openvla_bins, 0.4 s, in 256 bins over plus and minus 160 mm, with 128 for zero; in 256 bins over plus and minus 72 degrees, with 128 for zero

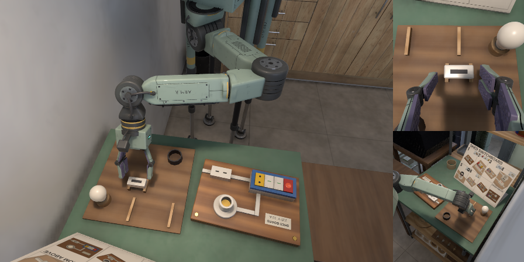R -178 121 692, -6 90 43, -99 -11 10, 68. Base. Camera 1476, -1 -60 -80

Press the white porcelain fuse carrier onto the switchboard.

127 142 135 128 128 128 60 128 128 128
